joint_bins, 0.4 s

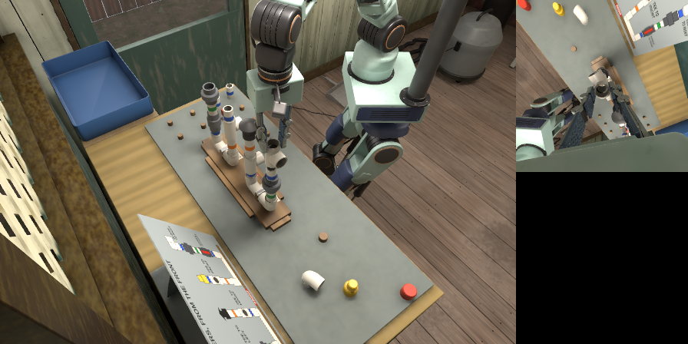R joints -35 30 30 73 -15 81 -47, 351 444 322, 0 0 -100, 94 35 0, 33. Torso joints 415. Base. Camera 362 1001 926, 3 -61 -79, -100 -3 -1

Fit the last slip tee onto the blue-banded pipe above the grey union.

129 130 127 135 128 119 129 0 128 128 128 128
